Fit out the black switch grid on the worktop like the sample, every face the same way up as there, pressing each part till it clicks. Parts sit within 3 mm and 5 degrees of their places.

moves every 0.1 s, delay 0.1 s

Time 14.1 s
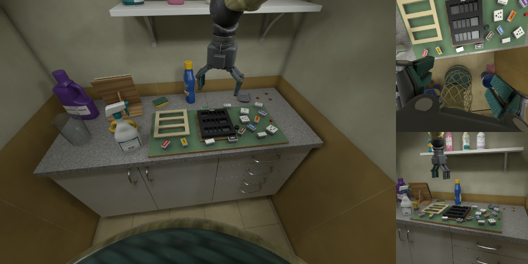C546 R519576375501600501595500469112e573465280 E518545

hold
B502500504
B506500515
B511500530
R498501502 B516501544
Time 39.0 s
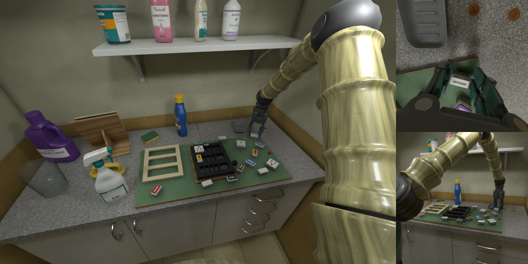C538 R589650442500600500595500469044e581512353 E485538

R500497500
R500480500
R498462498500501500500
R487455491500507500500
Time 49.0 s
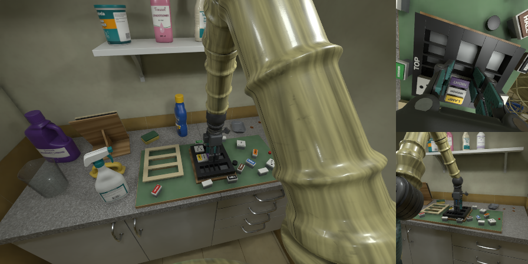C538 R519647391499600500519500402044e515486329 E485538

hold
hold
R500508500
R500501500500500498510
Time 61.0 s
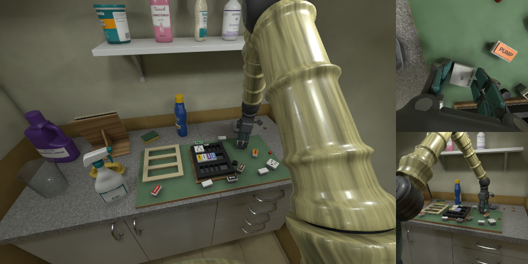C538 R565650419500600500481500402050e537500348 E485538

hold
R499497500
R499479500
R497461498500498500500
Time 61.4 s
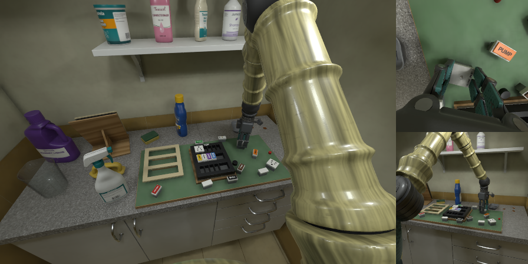C538 R565649419500600500481500402044e537499347 E485538

R486457488500494500500
R473467478500489500500
R461483470499486500500
R455497464499486500500
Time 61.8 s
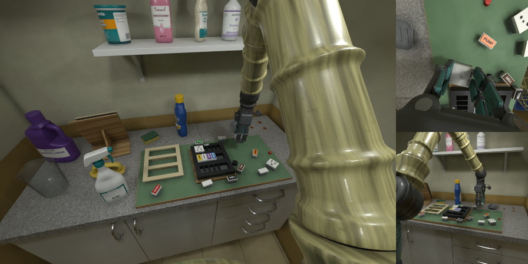C538 R557633414500600501493501400044e533488337 E485538

R453503462500486500500
R454503463500486501500
R461503469499488501500
R470503477499491500500
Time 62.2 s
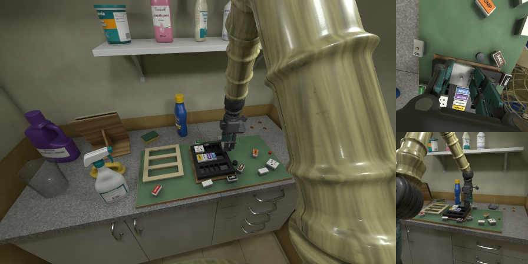C538 R537634398500600501513501401044e524481327 E485538

R483502488
hold
R500499499
R501500500500500501500
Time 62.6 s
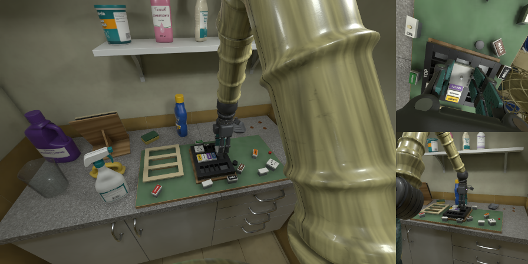C538 R531635393501600500519500402044e520480324 E485538

hold
hold
R500508500
R501515500
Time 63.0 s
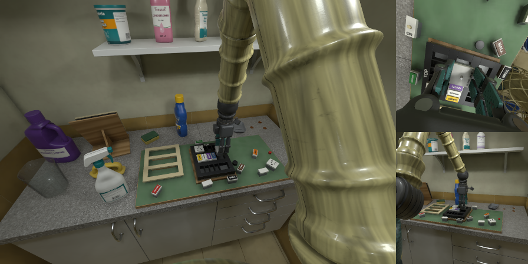C538 R531635393500600500519500402044e521480324 E485538

R501516500
R500513501
R499514499
R499520500
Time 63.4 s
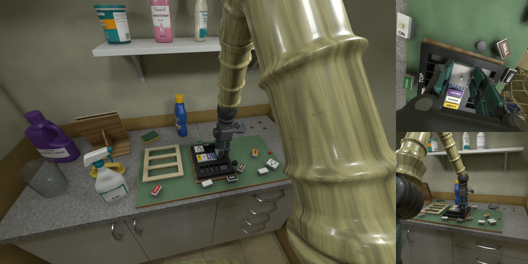C538 R531641394500600500519500402044e521483328 E485538

R500523501
R500522501
R500518501
hold
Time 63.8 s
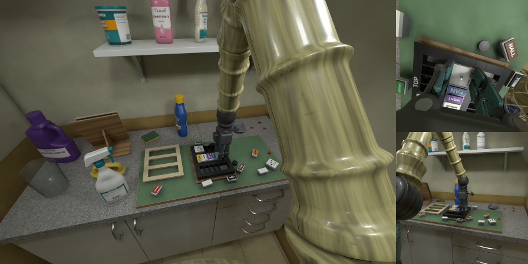C538 R531647395500600500519500402044e522487333 E485538

hold
R500509501
R500501501500500500510
R500499501
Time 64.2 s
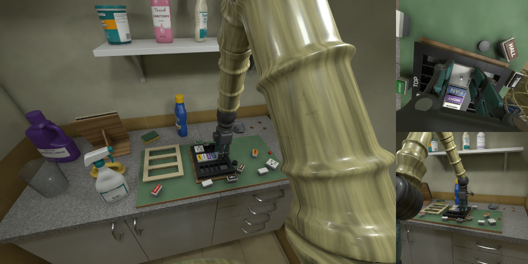C538 R531646394500600500519500402044e522486332 E485538

hold
hold
hold
hold
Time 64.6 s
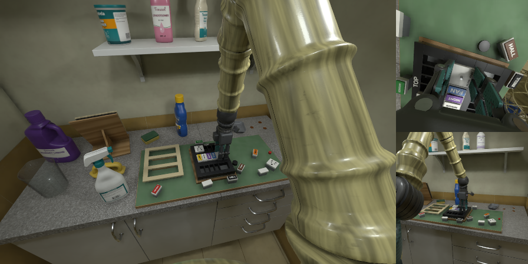C538 R531646393500600500520500402045e522486331 E485538

hold
hold
R498498498500499500500
R490487493500490500500
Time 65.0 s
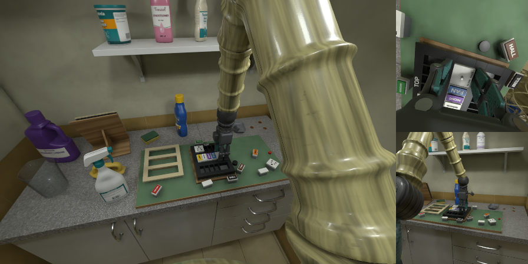C538 R531646393500600500520500402054e522486331 E485538

R480477486500480500500
R468482477501468500500
R459494470501458500500
R455501469500454500500
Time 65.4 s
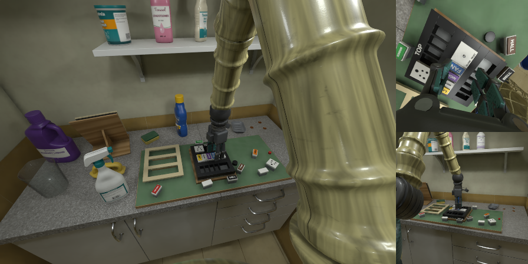C538 R521639387500600501554501416054e522480324 E485538

R455502469500453500500
R455502468500453501500e503496494
R455501468500453501500e503497496
R455501469499453501500
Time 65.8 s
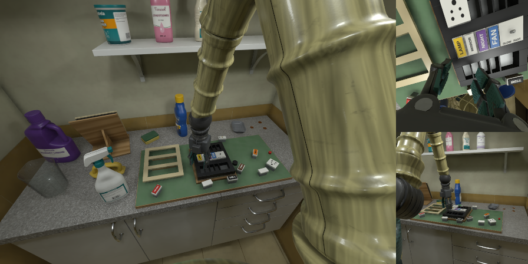C538 R501640373500600501596500471054e521476319 E485538

R455501469499453501500
R455502469500453501500
R455502469500454501500
R455502468500454501500
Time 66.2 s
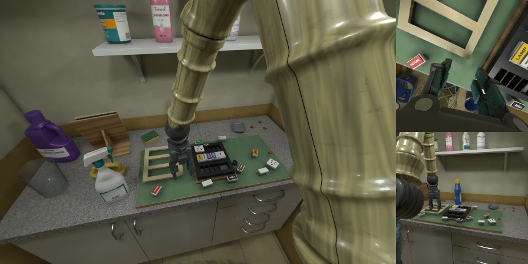C538 R481641359500600500591500541054e518476317 E485538

R456502470500455501500
R462501474500460501500
R470501479499468500500
R483501488499482500500
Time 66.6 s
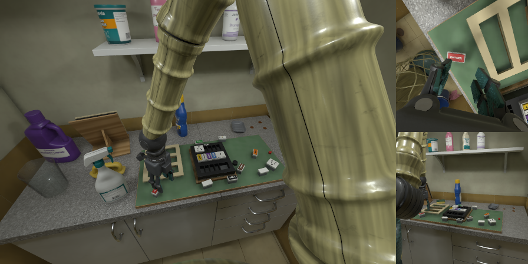C538 R461642346501600500545499589054e512478318 E485538

R494501496
R500500500500500501500
hold
R500502500
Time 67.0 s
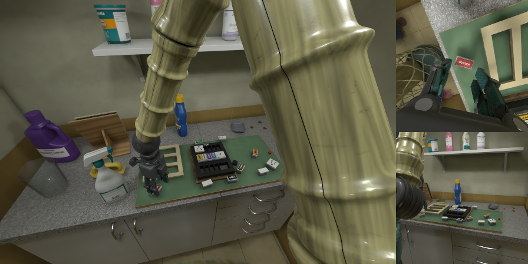C538 R460642345500600500540500592054e512479318 E485538

R499517501
R498530501
R498524501
R499509501500500500480
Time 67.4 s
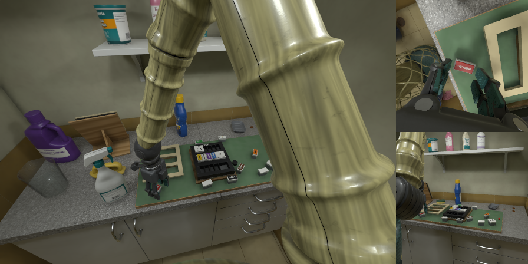C538 R459650345500600500540500592054e507483321 E485538

R501500499
hold
hold
R499497500
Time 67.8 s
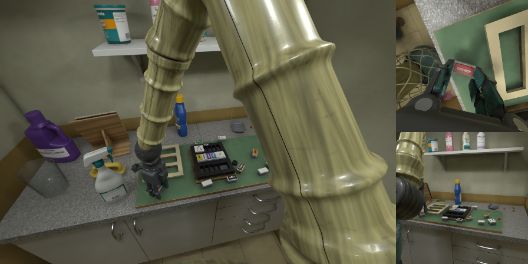C538 R459651346500600500540500592044e506484322 E485538

R500479500
R502460501500499500500e533478490
R511455511500495500500
R522463523500490500500
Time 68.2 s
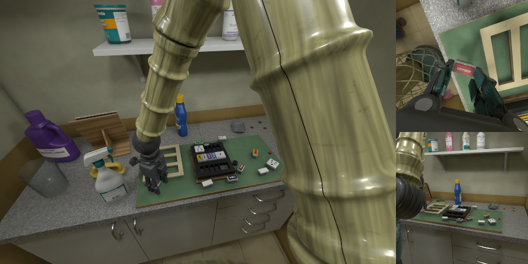C538 R460640347500600500539500592044e513479319 E485538

R531480536499488500500
R538495544499488500500
R541503547500488500500
R541504547501488500500
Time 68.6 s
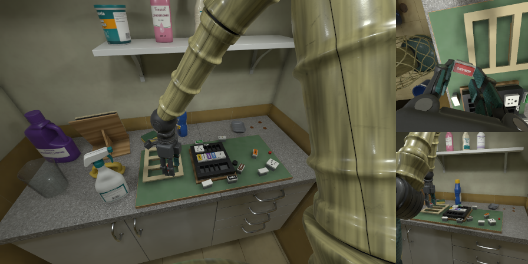C538 R475633362500600499522501598044e535477325 E485538

R541503546501488500500
R541502546501488500500
R541503546501488499500e546520519
R541503547501488499500e545522518
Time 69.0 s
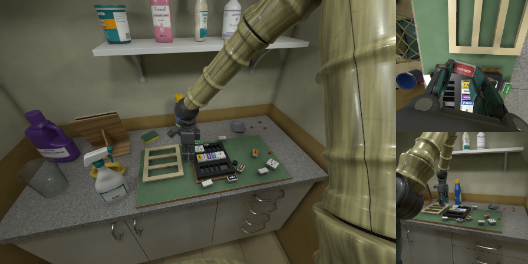C538 R495634385500600500502500600044e562487337 E485538

R541503547500488500500e542522515
R540502544500488500500e538522513
R533502537501490500500e531519509
R525501529501492500500
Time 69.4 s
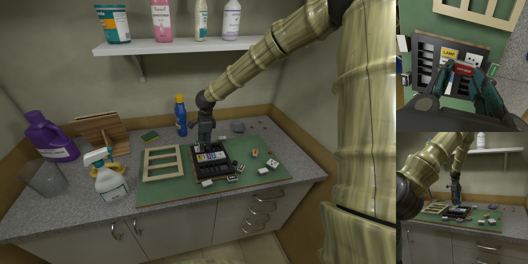C538 R511635401500600499486501599044e576495341 E485538

R513500516
R503499505
hold
hold
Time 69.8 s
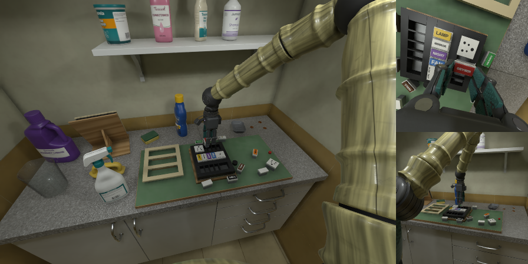C538 R516635407500600500481500598044e582499343 E485538

hold
hold
R499509499
R498518498
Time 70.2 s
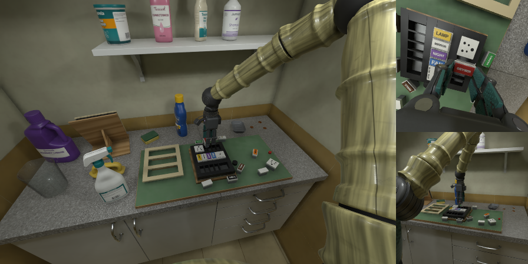C538 R516635407500600500481500598044e582498343 E485538

R498518499
R499513500
R500513500
R500519499
